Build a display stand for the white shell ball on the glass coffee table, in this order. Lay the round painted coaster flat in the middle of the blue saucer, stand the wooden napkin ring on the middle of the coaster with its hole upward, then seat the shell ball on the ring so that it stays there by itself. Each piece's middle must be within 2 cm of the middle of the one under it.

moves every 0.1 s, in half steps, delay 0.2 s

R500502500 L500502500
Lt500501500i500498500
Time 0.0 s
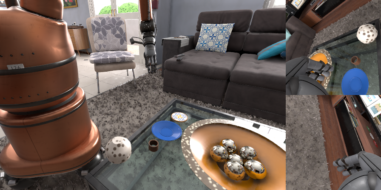C526 R392557307500600499515499401081t513490603i518589604m503590605r489590602e325469319 L506551425500600500485500599080t513510603i518411604m503411605r489410602e490435435

Lt500507497i500492496m500495498r500498499
Lt500514493i500486492m500490494r500492496
Lt499517489i500481487m500483488r500488493
Lt500515488i500485489m500487490r500482488
Lt499509492i500490491m500491493r500487490
Lt501504495m500494495
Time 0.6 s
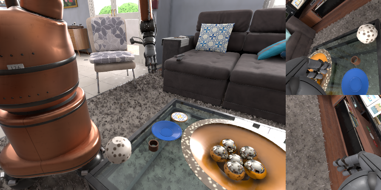C526 R392557307500600499515499401081t513490603i518589604m503590605r489590602e325469319 L507551425500600500485500599080t513522598i518399599m503401600r489403599e490435435

Li500498498r500497496
Lm500497498r500498498
R500508500 L500508500
R500522500e498506498 L500522500e496504498
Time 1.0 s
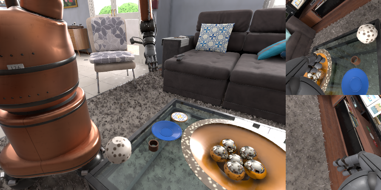C526 R392557307500600499515499401081t513490603i518589604m503590605r489590602e325469319 L507551425500600500485499599080t513531589i518390590m503391591r489390589e490435435

R500536500e496522498 L500536500e496518498
R500540500e496528498 L498540500e496522498
R500530500e496518498 L500530500e496512496
R500518500 L500518502
